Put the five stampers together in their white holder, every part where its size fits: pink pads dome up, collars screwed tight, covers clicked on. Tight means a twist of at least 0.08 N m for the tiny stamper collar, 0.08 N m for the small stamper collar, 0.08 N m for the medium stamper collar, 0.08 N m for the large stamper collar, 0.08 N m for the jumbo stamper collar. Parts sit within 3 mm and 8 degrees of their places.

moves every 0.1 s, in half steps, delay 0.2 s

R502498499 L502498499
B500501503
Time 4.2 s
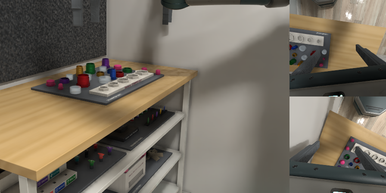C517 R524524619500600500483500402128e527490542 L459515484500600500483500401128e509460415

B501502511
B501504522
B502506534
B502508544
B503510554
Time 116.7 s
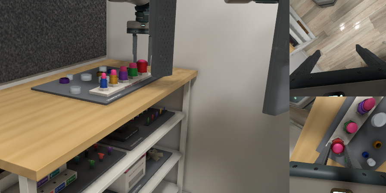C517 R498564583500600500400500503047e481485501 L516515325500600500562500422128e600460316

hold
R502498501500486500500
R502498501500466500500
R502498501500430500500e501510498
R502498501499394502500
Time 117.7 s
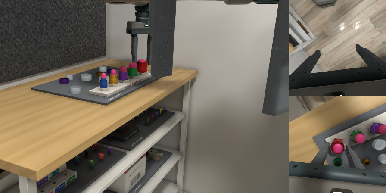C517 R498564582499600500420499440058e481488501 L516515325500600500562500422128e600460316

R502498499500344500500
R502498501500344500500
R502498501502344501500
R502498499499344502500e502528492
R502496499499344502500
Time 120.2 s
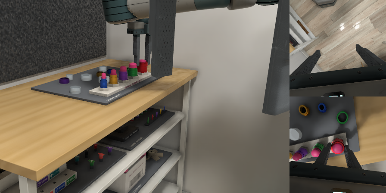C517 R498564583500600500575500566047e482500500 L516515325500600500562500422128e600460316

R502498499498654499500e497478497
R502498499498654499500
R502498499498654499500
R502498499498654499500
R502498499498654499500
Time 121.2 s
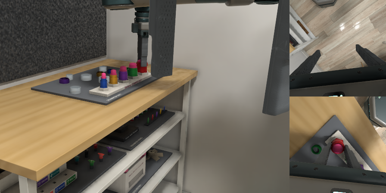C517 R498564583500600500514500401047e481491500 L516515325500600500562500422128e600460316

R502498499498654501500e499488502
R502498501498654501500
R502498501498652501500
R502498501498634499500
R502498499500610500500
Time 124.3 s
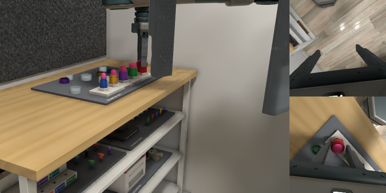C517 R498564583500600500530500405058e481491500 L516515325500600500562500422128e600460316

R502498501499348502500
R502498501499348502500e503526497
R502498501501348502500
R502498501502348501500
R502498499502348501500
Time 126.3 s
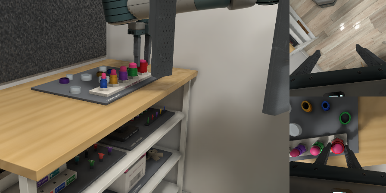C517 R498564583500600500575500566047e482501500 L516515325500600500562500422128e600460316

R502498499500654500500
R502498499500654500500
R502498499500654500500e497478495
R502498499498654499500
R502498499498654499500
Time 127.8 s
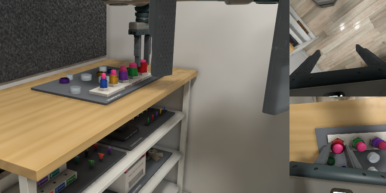C517 R498564583500600500431500427047e481488501 L516515325500600500562500422128e600460316

R502498499499518502500
hold
hold
hold
R502496501500500500514
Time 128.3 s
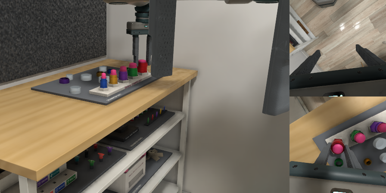C517 R498564582500600500412500452047e481487501 L516515325500600500562500422128e600460316

hold
hold
hold
hold
R502488501
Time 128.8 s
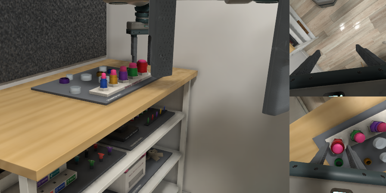C517 R498564583500600500412500452061e481487501 L516515325500600500562500422128e600460316

R502476499
R502454499
R502438501
R493440512500504500500
R478454529500508500500
R458484555500514500500
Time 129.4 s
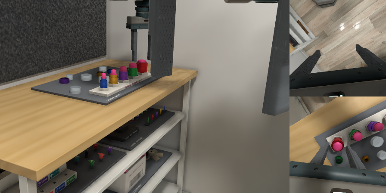C517 R498557583500600500412500452061e481485500 L516515325500600500562500422128e600460316

R439512575500520500497
R432538583499522502500
R433556581499522502500
R447564567501518502500
R463566546501512502500
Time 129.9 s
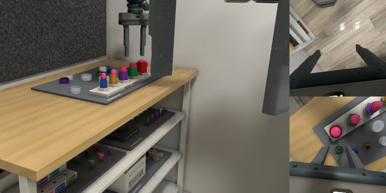C517 R489557594501600500408500462058e481483509 L516515325500600500562500422128e600460316

R478556527
R489542511
R497524505
hold
hold
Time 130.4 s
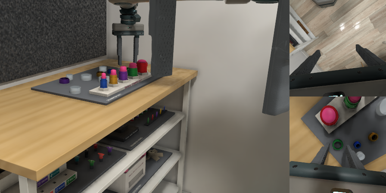C517 R482568602500600500405500468058e483488518 L516515325500600500562500422128e600460316

hold
hold
R502504499e500514500
R504512501
R504520501
R502526501
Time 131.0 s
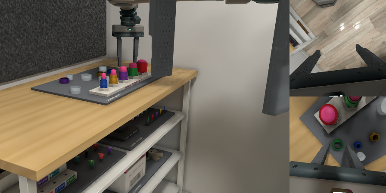C517 R482570602500600500405500468058e483489518 L516515325500600500562500422128e600460316

R502524501
R502520499
hold
hold
hold
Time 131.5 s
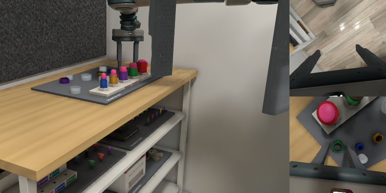C517 R482574602500600500405500468058e484492519 L516515325500600500562500422128e600460316

R502498501500500500460
R502498501500500500460
R502498501500500500460
R502498501500500500490
R502498499500500500490
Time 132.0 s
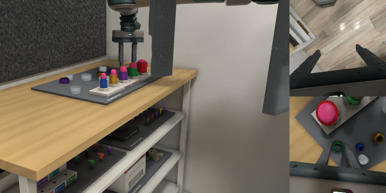C517 R482575602500600500405500468042e484492519 L516515325500600500562500422128e600460316

R502498499500500500490
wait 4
R502486499
R502470499500496500500
R505438491500478500500
R507414481500452500500
R511404468500416500500
R512410456500386500500
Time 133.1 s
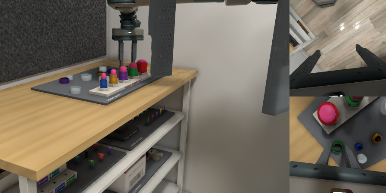C517 R482572601500600500406500466041e483491518 L516515325500600500562500422128e600460316

R513426450500364500500e490478444
R513440445500354500500
R513454443500352500500
R513464443500350500500
R513470443500350500500
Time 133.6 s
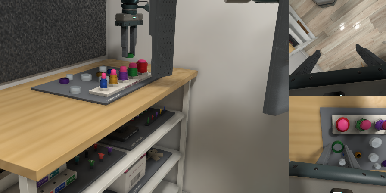C517 R484556594500600500452500413041e481484509 L516515325500600500562500422128e600460316

R513476443500350500500
R515480444501350498500
R516486442501350498500e498502444
R516490442500350500500e500504440
R514496442500350500500e501506442
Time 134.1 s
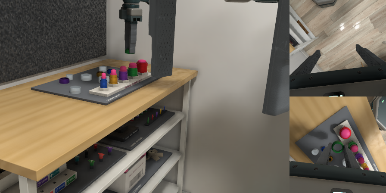C517 R486551583499600500547501412041e481482499 L516515325500600500562500422128e600460316

R514500442500350500500e503504443
R513506443500350500500e503512441
R514516446500356500500e504514445
R511526451500368500500
R509530465500406500500
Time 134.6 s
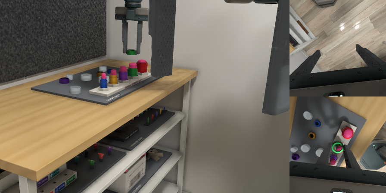C517 R488550573499600500598501482041e481482488 L516515325500600500562500422128e600460316

R506528479500444500500
R505520491
hold
hold
hold
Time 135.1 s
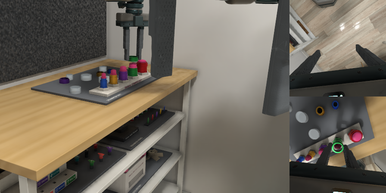C517 R489555565500600500587500550041e481485482 L516515325500600500562500422128e600460316

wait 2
R504502499500498500500
R504504499
R504508499
R502510499
R502512499
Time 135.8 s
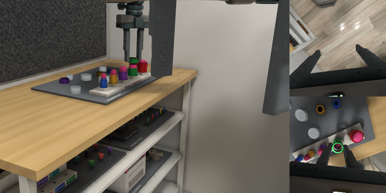C517 R489557565500600500586500552041e481486481 L516515325500600500562500422128e600460316

R502512501
R502512501
R502512501
R502512499
R502510499
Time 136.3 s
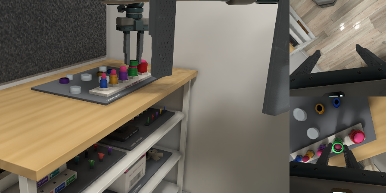C517 R489559565500600500586500552041e481487481 L516515325500600500562500422128e600460316

R502510499
R502508501
R502506501
hold
hold
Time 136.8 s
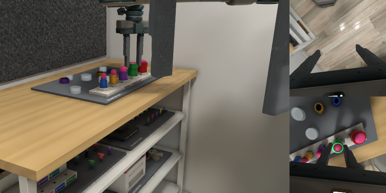C517 R489562565500600500586500552041e482489481 L516515325500600500562500422128e600460316

hold
R504500499500520500500
R504502499500544500500
R502502501500582500500
R502500501500612500500
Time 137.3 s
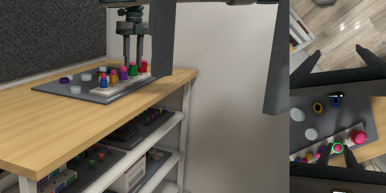C517 R489563565500600500588500548041e482489482 L516515325500600500562500422128e600460316

R502500501500634500500
R502500501500644500500
R504500499500650500500
R504500499500652500500
R504500499500652500500
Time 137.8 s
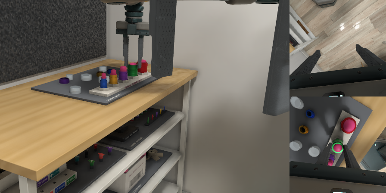C517 R489563565500600500596500474041e481487482 L516515325500600500562500422128e600460316

R504500499500652500500
R504500499500652500500
R504500499500652500500e501494498
R504500499498652499500
R504500499498652499500
